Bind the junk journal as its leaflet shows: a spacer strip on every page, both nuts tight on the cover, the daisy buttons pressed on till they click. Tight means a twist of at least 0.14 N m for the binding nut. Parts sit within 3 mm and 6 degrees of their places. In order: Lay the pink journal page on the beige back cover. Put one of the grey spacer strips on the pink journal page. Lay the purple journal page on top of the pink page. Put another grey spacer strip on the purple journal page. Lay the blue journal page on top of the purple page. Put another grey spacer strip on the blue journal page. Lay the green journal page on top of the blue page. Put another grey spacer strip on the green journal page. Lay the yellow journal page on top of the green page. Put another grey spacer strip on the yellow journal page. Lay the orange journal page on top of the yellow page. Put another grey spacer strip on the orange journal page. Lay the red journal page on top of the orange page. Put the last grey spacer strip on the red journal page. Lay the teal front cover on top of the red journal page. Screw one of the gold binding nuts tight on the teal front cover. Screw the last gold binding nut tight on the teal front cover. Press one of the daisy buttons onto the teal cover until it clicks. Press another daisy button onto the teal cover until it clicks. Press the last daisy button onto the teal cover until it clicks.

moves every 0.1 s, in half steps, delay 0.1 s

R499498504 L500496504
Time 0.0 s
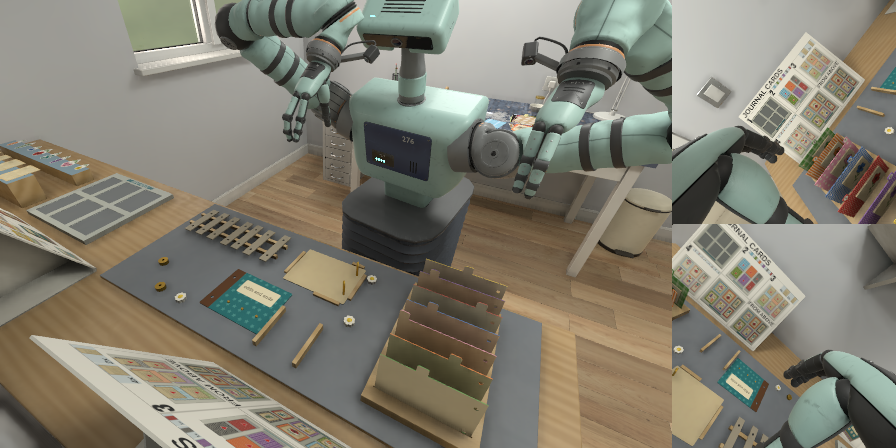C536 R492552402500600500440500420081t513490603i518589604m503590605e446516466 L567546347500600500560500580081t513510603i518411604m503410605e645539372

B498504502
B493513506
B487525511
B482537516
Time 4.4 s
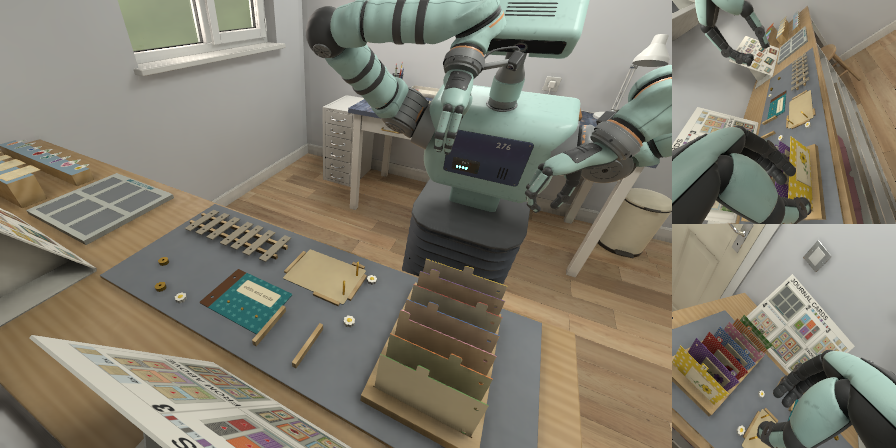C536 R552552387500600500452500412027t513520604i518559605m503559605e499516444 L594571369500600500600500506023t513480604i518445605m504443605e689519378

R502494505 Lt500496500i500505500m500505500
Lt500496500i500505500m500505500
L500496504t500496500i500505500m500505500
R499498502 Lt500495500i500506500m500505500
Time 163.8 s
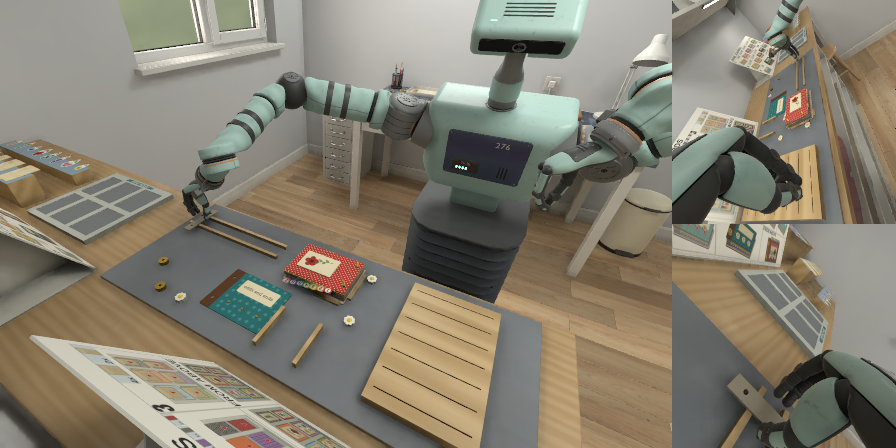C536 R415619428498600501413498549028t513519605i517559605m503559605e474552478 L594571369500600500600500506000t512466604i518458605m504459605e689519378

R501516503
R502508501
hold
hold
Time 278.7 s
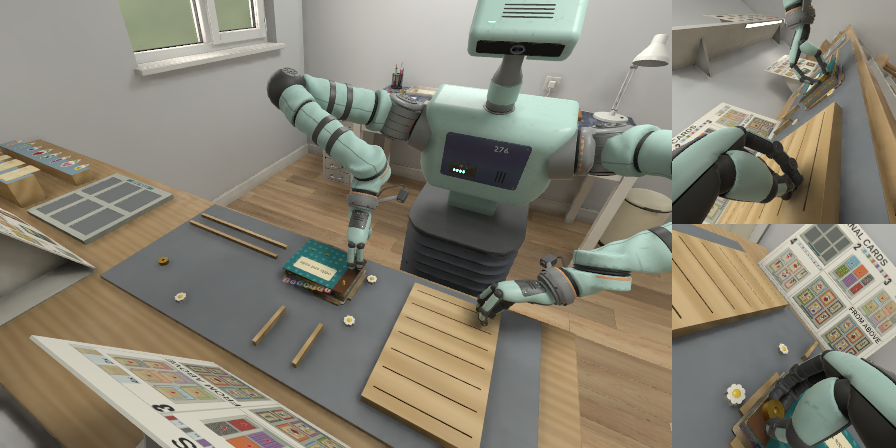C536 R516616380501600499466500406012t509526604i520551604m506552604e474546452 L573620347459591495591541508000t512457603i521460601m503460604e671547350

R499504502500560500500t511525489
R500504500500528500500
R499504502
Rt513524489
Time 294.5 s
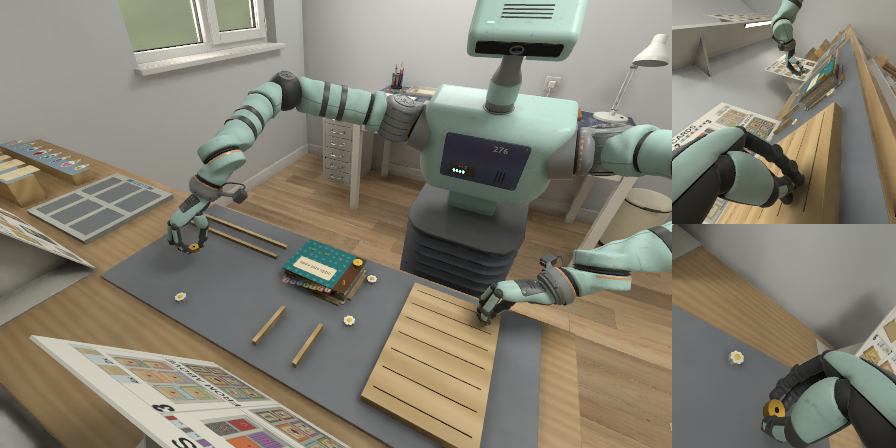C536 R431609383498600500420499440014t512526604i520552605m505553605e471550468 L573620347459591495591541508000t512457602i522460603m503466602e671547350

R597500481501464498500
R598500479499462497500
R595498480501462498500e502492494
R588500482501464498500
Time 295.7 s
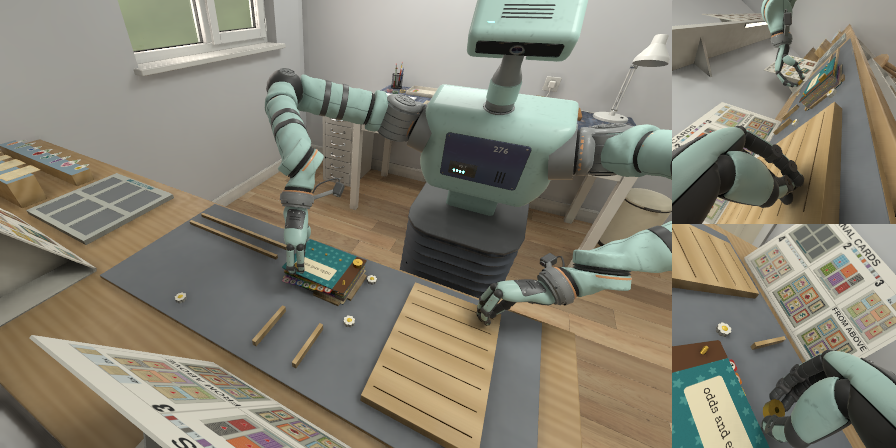C536 R488610371499600500490500401014t512526604i520552605m505553605e472548463 L573620347459591495591541508000t512457602i521460603m503465602e671546350

R584502483500468500500e506498455
R571504486501476498500e505504459
R553506490501484498500
R527502495t500510497
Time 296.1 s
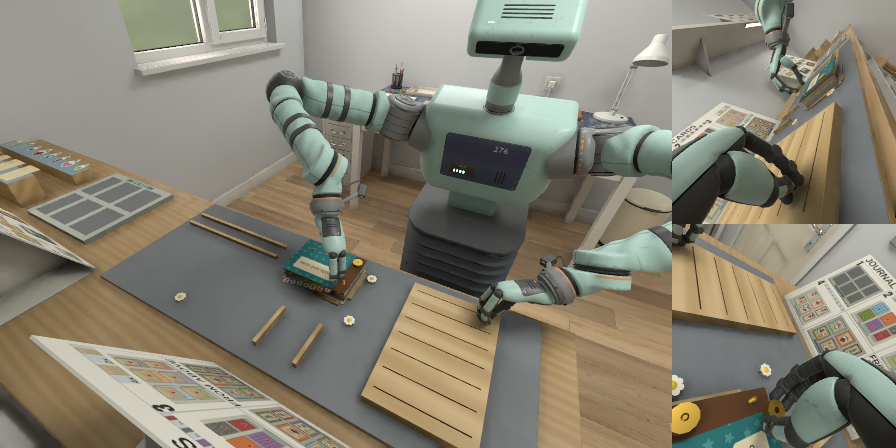C536 R505611367499600500513500401014t512526604i520552605m505553605e473548455 L573620347459591496591541508000t512457602i521460603m503465602e671546350

R509500499500498500500
hold
hold
hold
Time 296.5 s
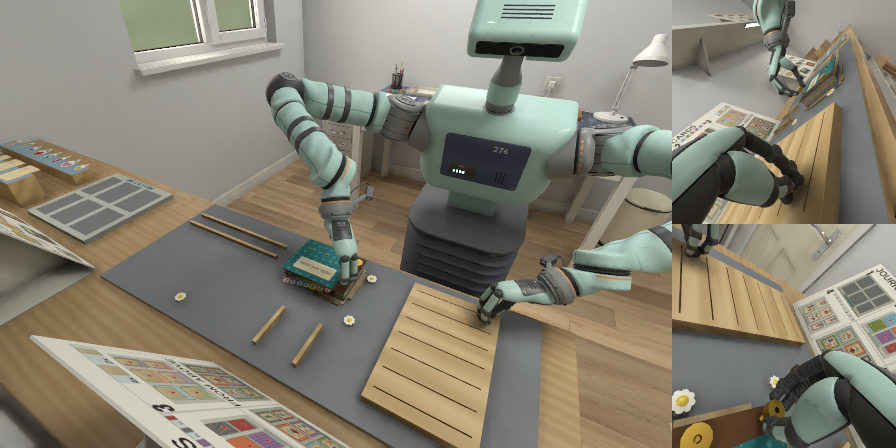C536 R509612366500600500516500401014t512526604i520552605m505553605e473548453 L573620347459591496591541508000t512457602i521460603m503465602e671546350

Lm497493505
R499498502
hold
R499498502 Lt495507501
hold
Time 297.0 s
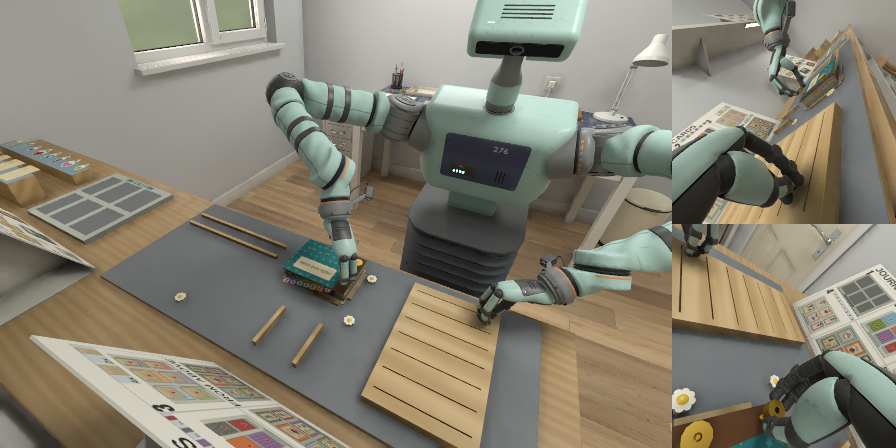C536 R508612366500600500516500401014t512526604i520552605m505553605e473548453 L573620347459591496591541508000t512457602i521460603m503465602e671546350

hold
Li501500500
R502500501 Lm497493505
R503502499
R503504499
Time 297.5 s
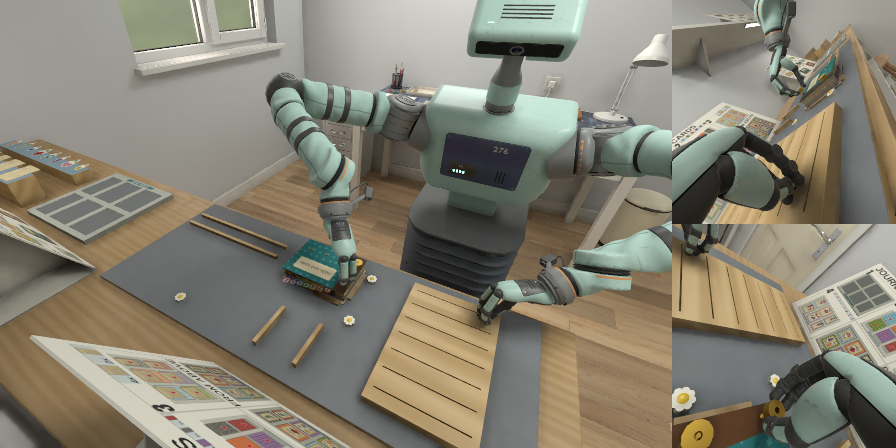C536 R508612366500600500516500401014t512526604i520552605m505553605e473549453 L573620347459591495591541508000t512457601i522460603m504466602e671546350

R500504500
R500504500 Li500499500
R502504501
R502504501
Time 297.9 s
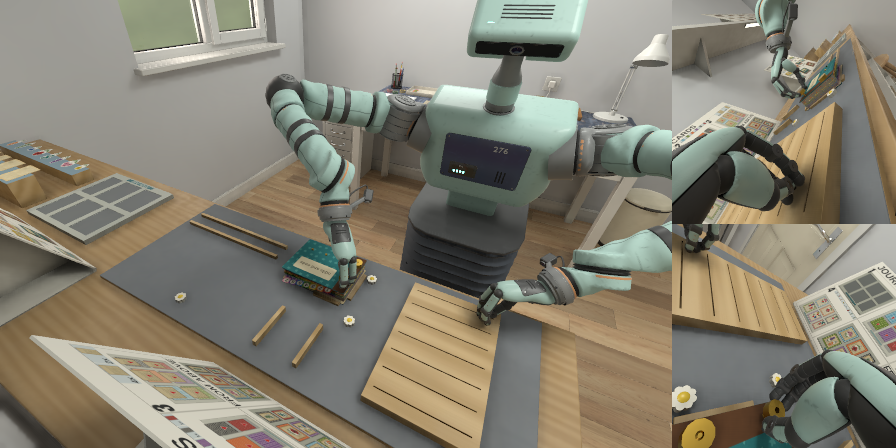C536 R508614366500600500516500401014t512526604i520552605m505553605e473549453 L573620347459591495591541508000t512457601i522460603m504466602e671546350

hold
Li499500500
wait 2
R502502501
R500506500501508498500
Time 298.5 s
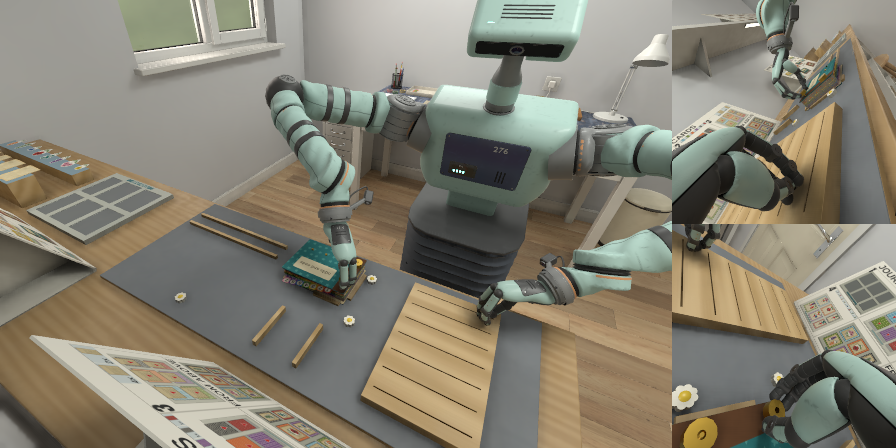C536 R508614366500600500516500401014t512526604i520552605m505553605e473550453 L573620347459591495591541508000t512457601i521460603m504466602e671546350

R502506501501546498500
R502500501500586500500
R500498500499606502500 Li501500501
R501500498499610502500
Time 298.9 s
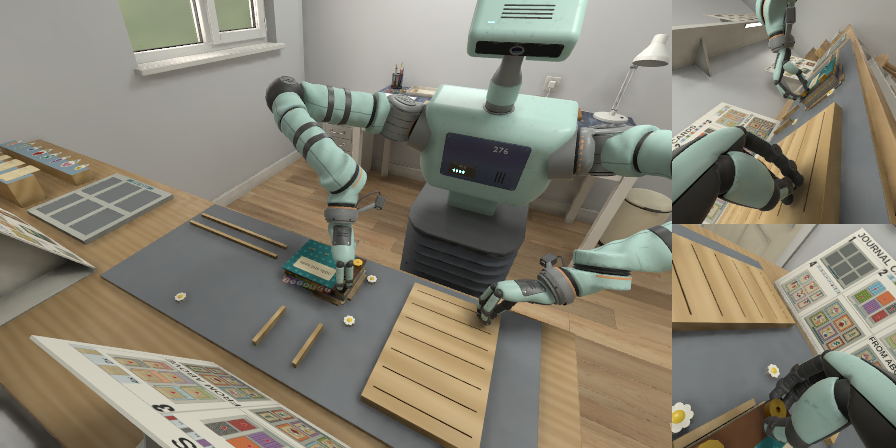C536 R508615366501600501483501401014t511526604i520552605m505553605e474550450 L573620347459591495591541508000t512457601i521460603m503466602e671546350

R501500498500610500500
R500498500500612500500
R499498502501610503500
R499500502501610503500
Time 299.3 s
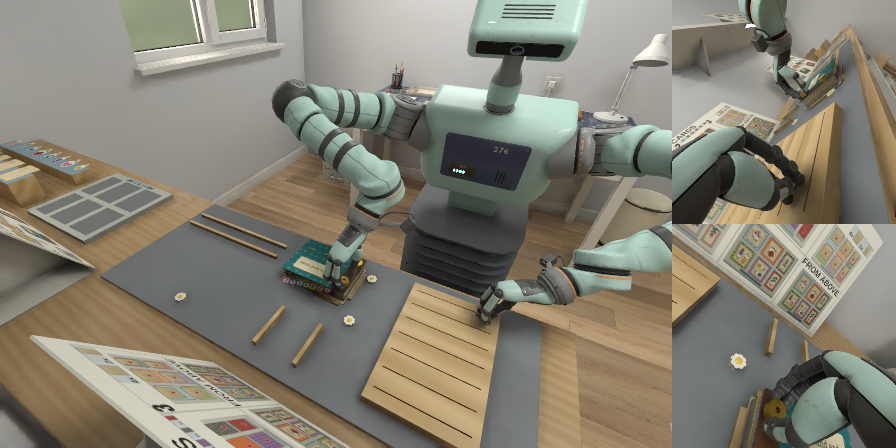C536 R508615366502600499416501446014t511526604i520552605m505553604e481548433 L573620347459591495591541508000t512457601i522460604m503466602e671546350

R501500503501610503500
R502498501502610501500
R501498503502610501500
R501500503502608501500t503510498m501495499
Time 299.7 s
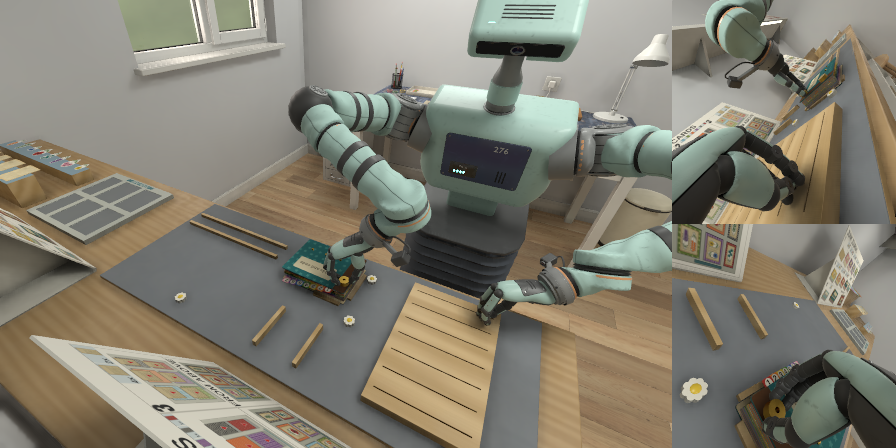C536 R508615366501600499404501527014t511526604i520552605m505553604e492548418 L573620347459591496591541508000t512457601i522460604m503466602e671546350

R501500503502608501500
R501498503500608500500
R502500501500608500500e509528486 Li499500500
R500500500500606500500
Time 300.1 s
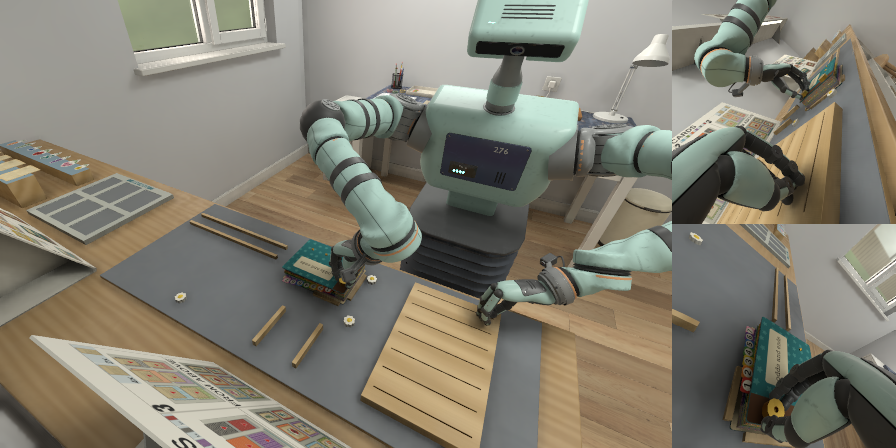C536 R508615366500600500456500590014t512526605i520552605m506552605e497553412 L573620347459591496591541508000t512457601i522460604m503466602e671546350

R499500502500608500500
R499500502498608499500 Li500500499
R499500502498608499500
R499500502501608498500
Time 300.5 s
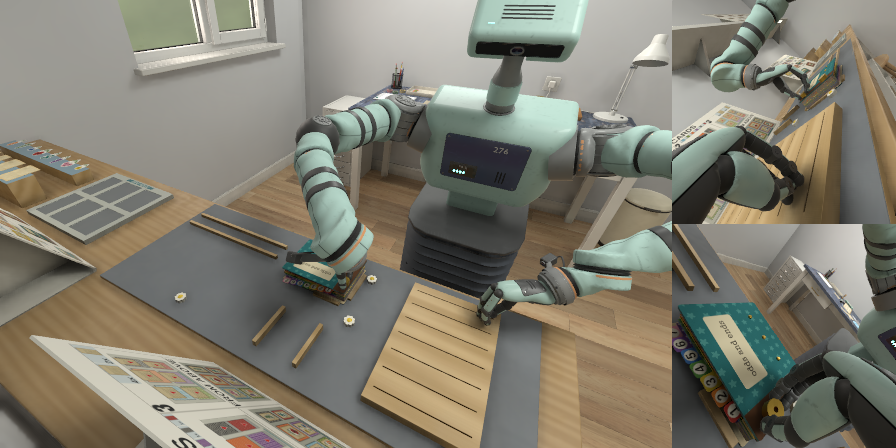C536 R509615366500600500536500593014t513526605i520552605m506552605e493562414 L573620347459591496591541508000t512458601i521460604m503466602e671546350

R499500502501608498500
R501500503498610499500e463596565
R501500503498610499500
R500500500498610499500 Lm498493504
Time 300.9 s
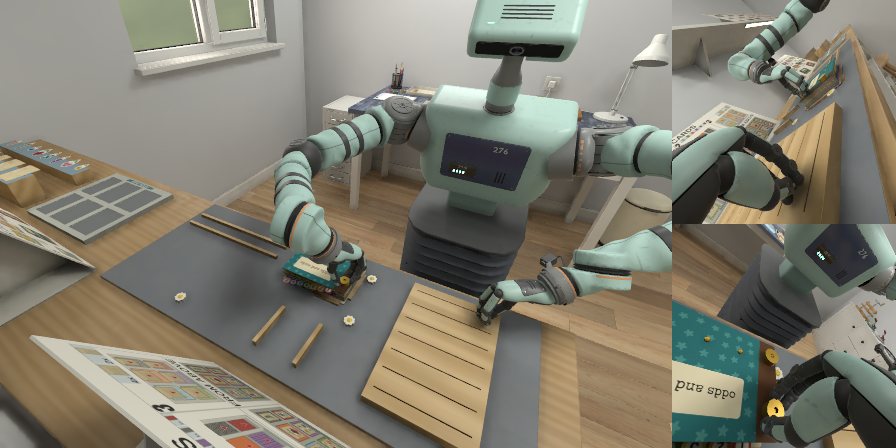C536 R509615366500600501593500538014t512525605i520551605m506551605e484580426 L573620347459591496591541508000t512457601i521459603m503466602e671546350

R500500500498610499500e494592566
R500498500497610501500
R500498500497610501500t502512496i499497499m499497498
R500498500498610499500e515568544 Lt494507502
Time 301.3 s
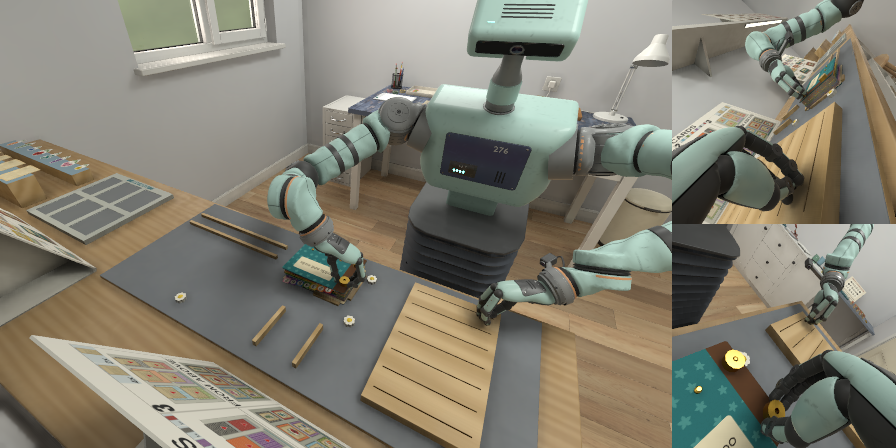C536 R509615366500600501590501457014t511525605i520551604m506552605e482599440 L573620347459591496591541508000t512457601i521459603m503465602e671546350

R498498499498608499500
R498498499497602501500
R500496500495564502500
R500496500497522503500
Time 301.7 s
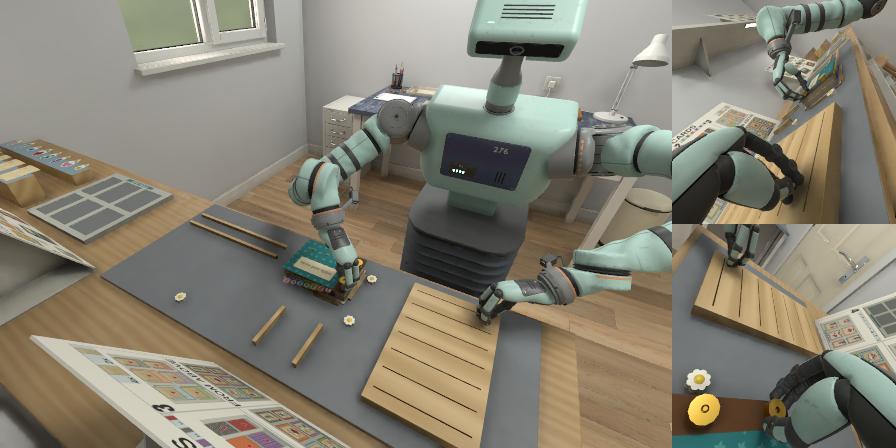C536 R508616366501600501531501405014t512526604i520552605m505553605e485610447 L573620347459591496591541508000t512457601i521459603m503465602e671547350

hold
hold
Rt502507498m500496499
Rt500503500i500499500m500499500
Rt500499500i500501500m500501500
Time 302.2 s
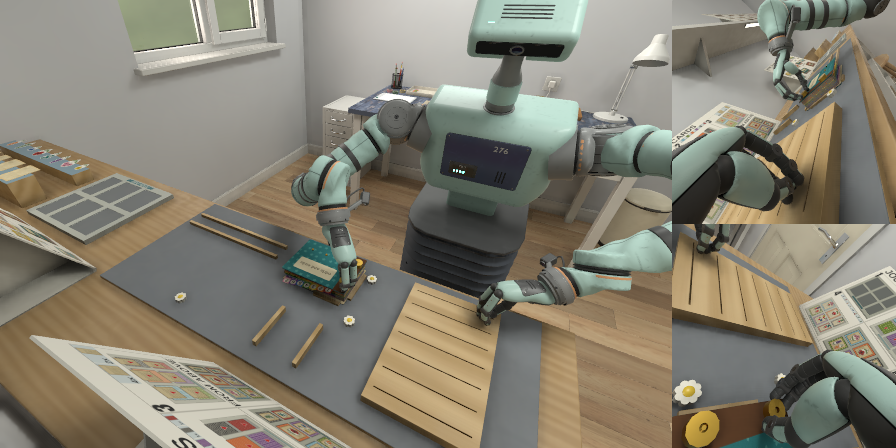C536 R508615366500600500522500402015t512525604i520553605m505553605e485610448 L573620347459591496591541508000t512457601i521459603m503465602e671546350

Rt500499500
Rt500498500i500502500m500502500
Rt500498500i500503500m500503500
Rt500496500i500504500m500504500 Li501500500
hold
Rt501497500
Ri500502500m500501500
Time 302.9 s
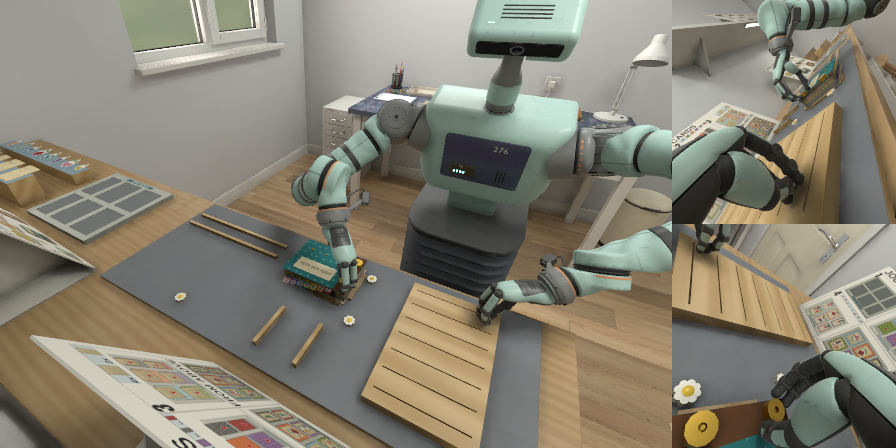C536 R508615366500600500522500402023t512522604i520557605m505557605e485610448 L573620347459591496591541508000t512457601i522459603m503465602e671546350

hold
R500496500m500501500 Li499500500
R501492498
R501490498
R503490499499494502500
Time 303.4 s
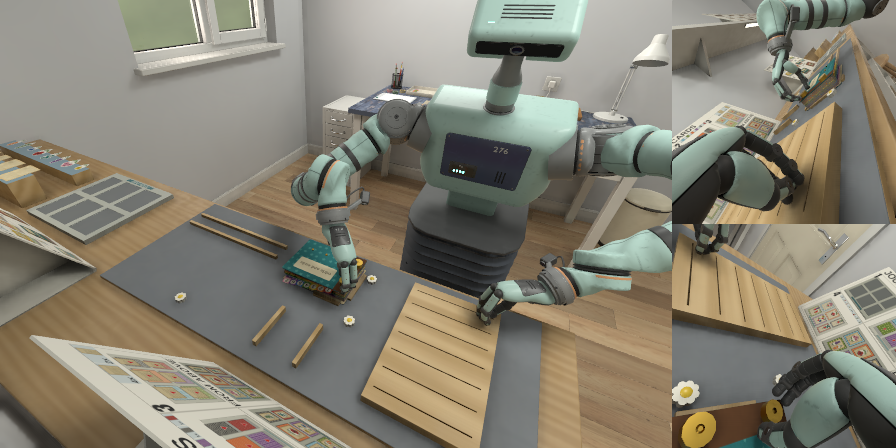C536 R508615366500600500522500402027t512520604i520559605m505559605e485610447 L573620347459591496591541508000t512457601i522459603m503465602e671546350

R502492501499454502500
R500496500499412502500
R500498500500394500500e492462471 Lt494507501
R500498500500392500500
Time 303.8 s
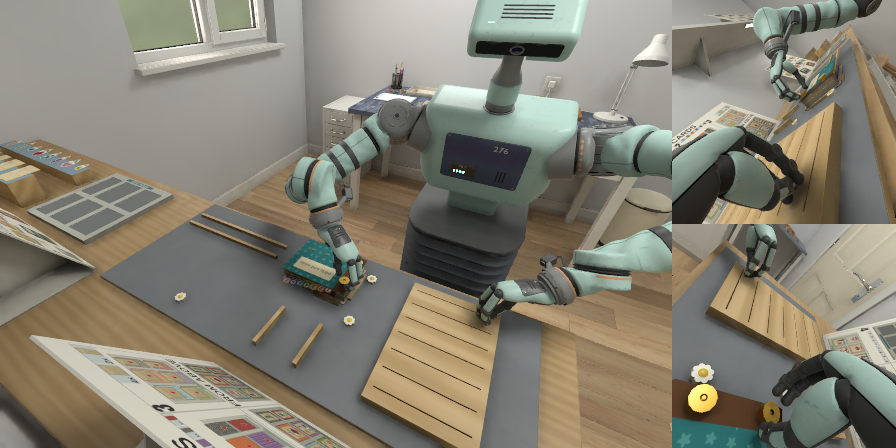C536 R508614366499600500553500415027t512520604i520559605m505559605e483606446 L573620347459591495591541508000t512457601i521459603m503465602e671546350

R500496500500392500500
R500496500502390501500
R500496500502392501500
R502496501500392500500
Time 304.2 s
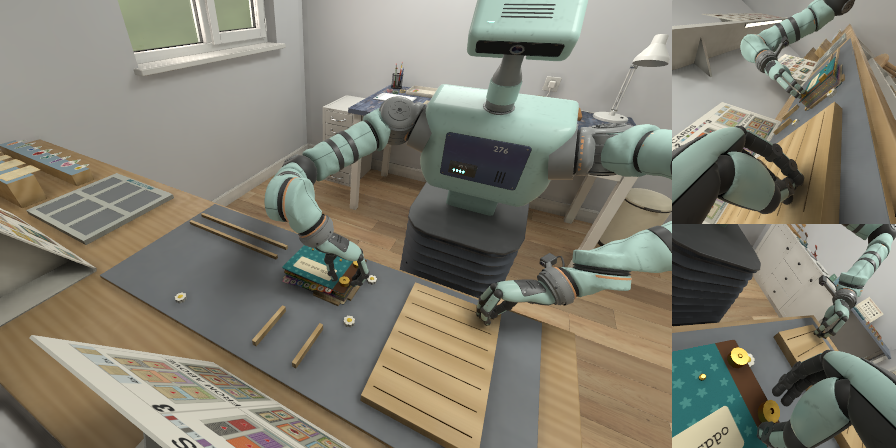C536 R508614366499600500600501492027t512520604i520559605m505559605e481592436 L573620347459591495591541508000t512458600i521459603m504465602e671546350

R502496501499392502500
R502496501499390502500
R502496501499390502500
R503498499499390502500
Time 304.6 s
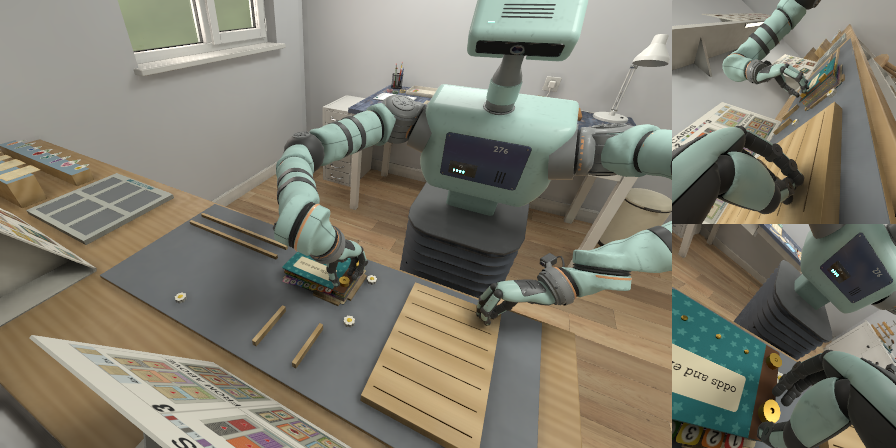C536 R508614366500600499573501568027t512520604i520559605m505559605e486572421 L573620347459591496591541508000t512458600i521459603m504465602e671546350

R502498501501390503500
R502498501501390503500
R501498503499390504500e532454478
R501498503499388502500
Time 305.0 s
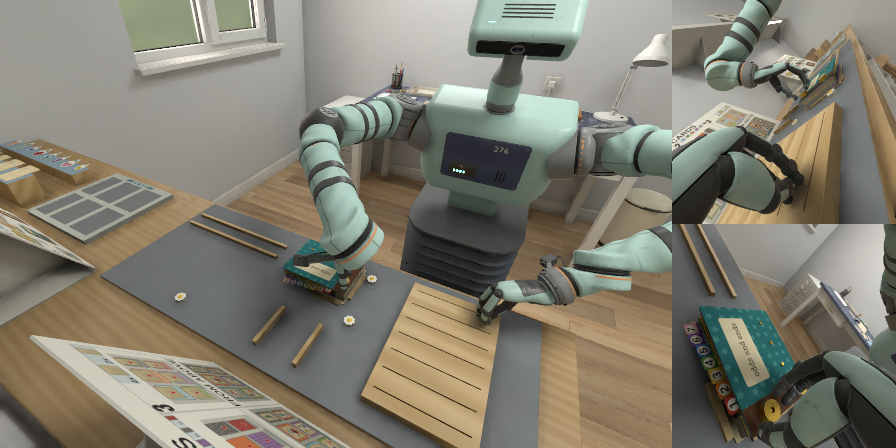C536 R508614365500600499500501600027t512520604i520559605m505559605e496556412 L573620347459591496591541508000t512458600i521459603m503465602e671546350

R501500503501390503500
R502498501501390503500
R502498501501390503500e486474520
R502498501500392500500
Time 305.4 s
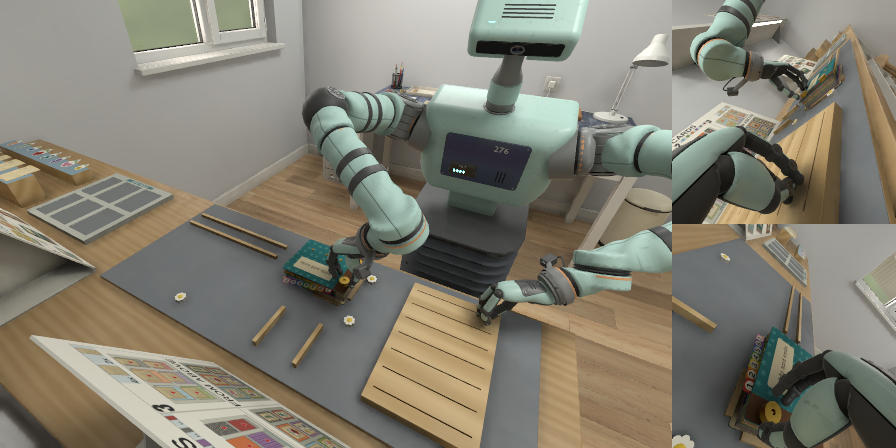C536 R508613365499600499425500566027t512520604i520559605m505559605e498546412 L573620347459591496591541508000t512458600i521459603m503465602e671546350

R499498502500392500500
R499498502500392500500
R502498501500394500500
R500498500500394500500
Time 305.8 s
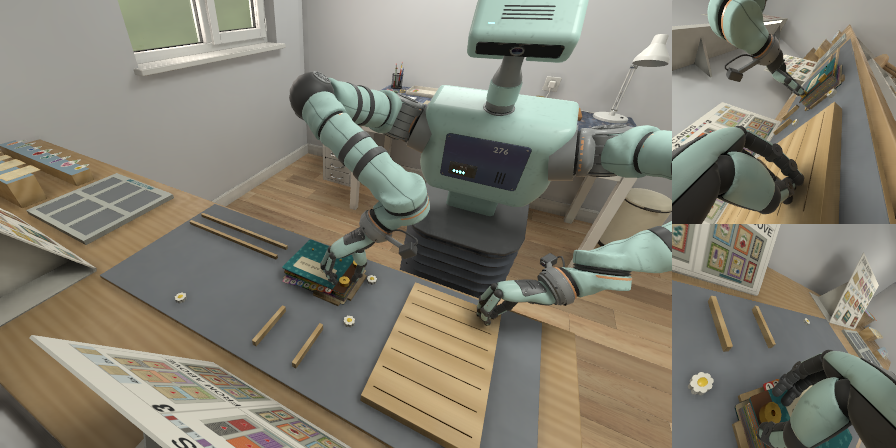C536 R508614366499600499401499489027t512520604i520559605m505559605e491541421 L573620347459591496591541508000t512458600i521459603m503465602e671546350

R499498502500394500500
R499498502500392500500
R499498502501392498500
R499498502501392498500
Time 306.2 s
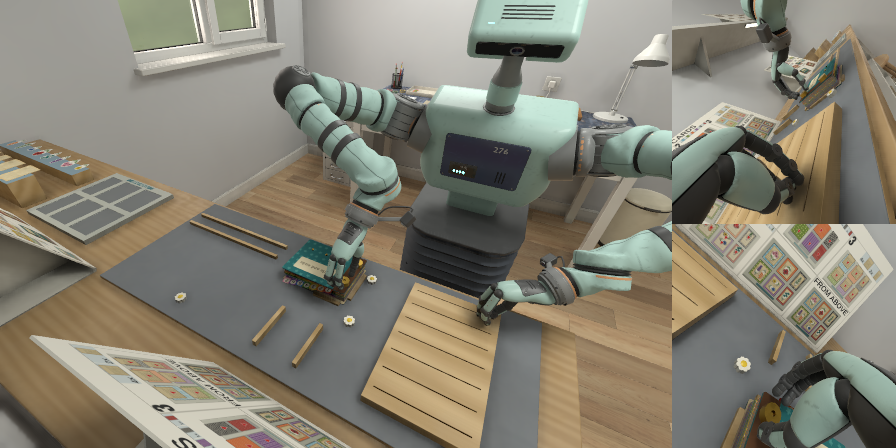C536 R509614366499600500441499419027t512520604i520559605m505559605e481542437 L573620347459591496591541508000t512458600i521459603m503465602e671547350

R497498501501392498500
R496498499501400498500
R497504497499440497500
R497510497497480497500
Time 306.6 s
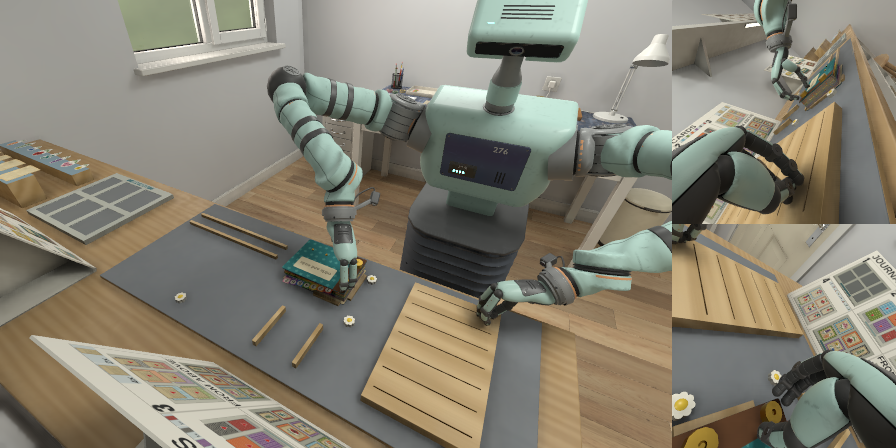C536 R509614366498600500513500401027t512520604i520559605m505559605e475544451 L573620347459591495591541508000t512458600i521459603m503465602e671547350

hold
hold
hold
Rt500505500i500496500m500496500
hold
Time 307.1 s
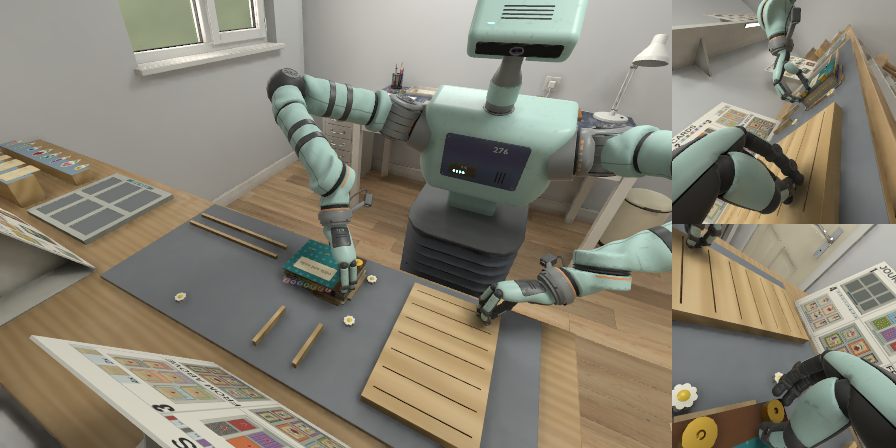C536 R508615366499600499516499401027t512520604i520559605m505559605e474546451 L573620347459591495591541508000t512458600i521459603m503465602e671546350

R502498501t500505500i500496500m500496500
Rt500499500i500496500m500496500
Rt501500500i500498500m500498500
Rt501507498m500498499
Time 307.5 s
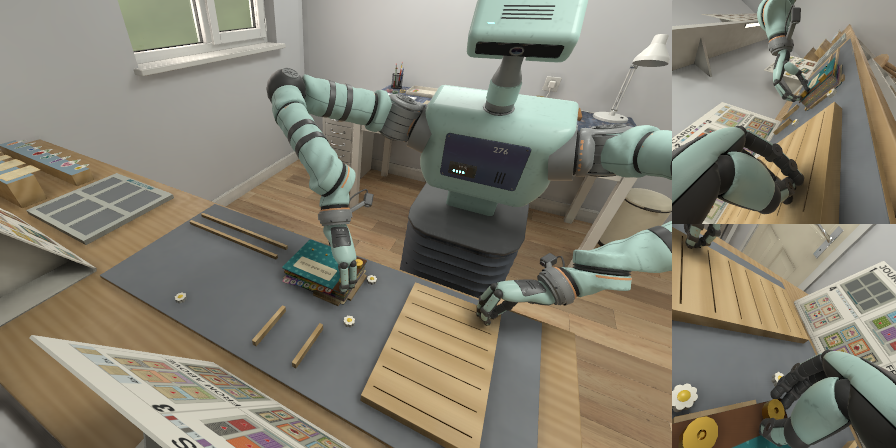C536 R508615366499600499516499401019t512523605i520555605m505555605e474546451 L573620347459591495591541508000t512458600i521459603m503465602e671546350

Rt502518495i499494498m500494497
Rt503527490i499489496m500490495
Rt503527489i498488496m500489496
Rm499489496
R503498499t503525490
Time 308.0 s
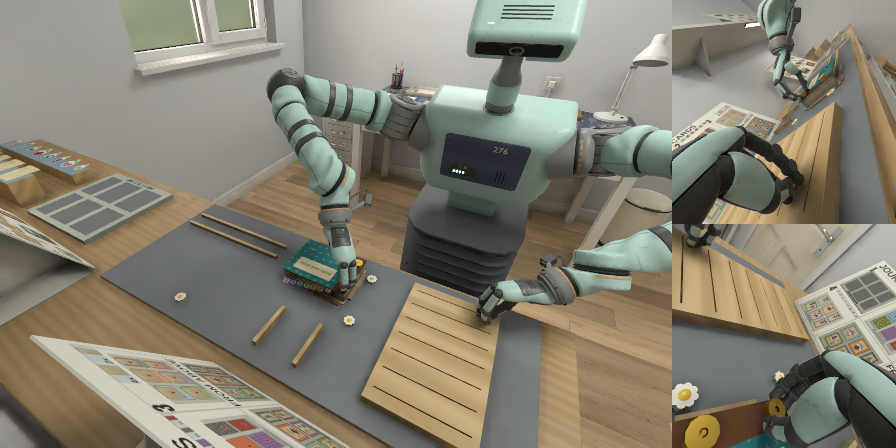C536 R508616366499600499516499401013t512526604i520552604m505552604e474546451 L573620347459591495591541508000t512458600i521459603m503465602e671547350

R503500499503502499500t503523491i499490497m499491496
R503500499503526499500t503521492i499492497m500492497
R502500501502570501500t503518494i499494498m501494498
R503500499500600500500t502516495i499495498m501495498
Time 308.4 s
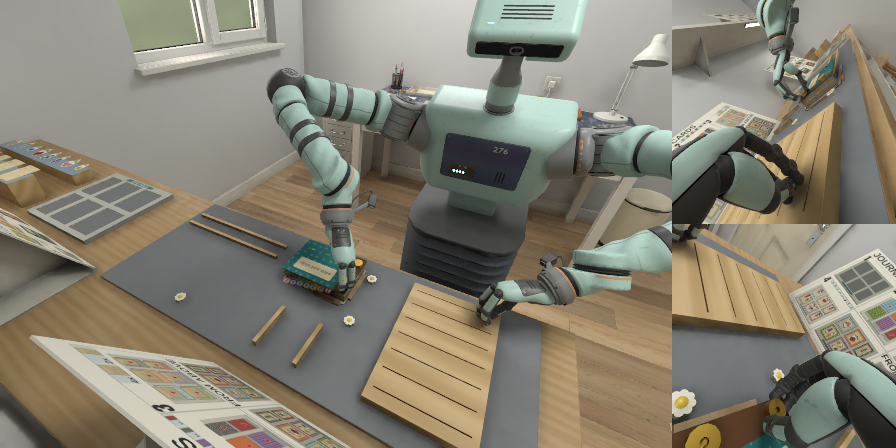C536 R508616366500600501501501400013t512526604i520552605m504551604e475546451 L573620347459591495591541508000t512458600i521459603m503465602e671547350

R503500499498610499500t502513496m500495498
R503500499499610502500t502512496i499496499m500496498
R501500498501610503500
R501500498499612502500t502513496m500495498
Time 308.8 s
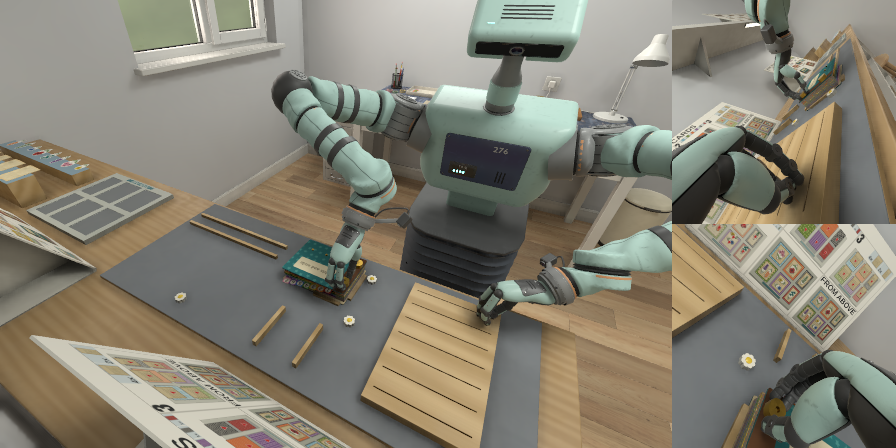C536 R508616366501600500428501430014t513526604i520552605m505552604e479544438 L573620347459591495591541508000t512458600i521459603m503465602e671547350

R503500499499612502500t502516495i499494498m500494498
R502498501501610503500t502518494i499493498
R500500500501610503500
R500500500502610501500m500493497
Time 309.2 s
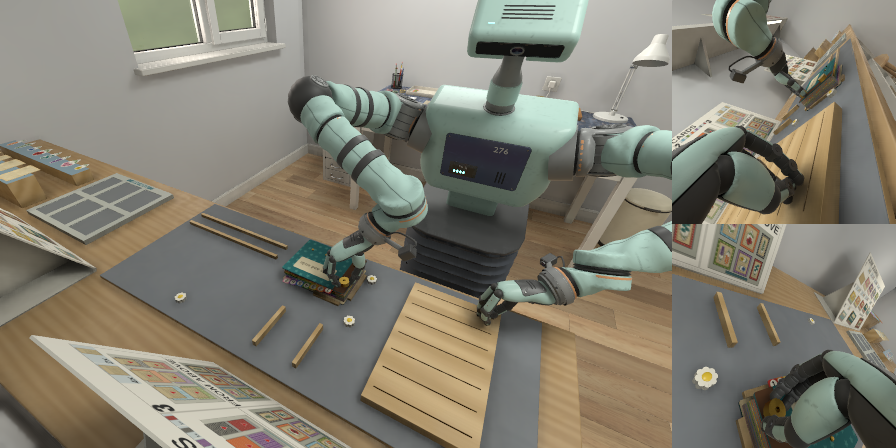C536 R508616366500600500400500507014t512526604i519552605m505552604e490543421 L573620347459591496591541508000t512458600i521459603m503465602e671547350

R502500501500610500500t503517494
R502500501500610500500
R500498500502610501500t503515495i499493498
R502500501502610501500
